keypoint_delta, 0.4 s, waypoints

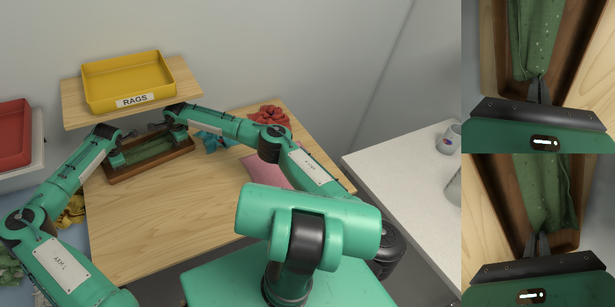R -215 892 865, -13 97 21, -51 -25 82, 7. L -421 893 739, -13 97 20, 51 24 -83, 3. Base. Camera 921, 0 74 67, 100 -1 0

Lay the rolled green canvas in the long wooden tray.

R506495490485495524482485529 L506495491482491531487489522 B500500500
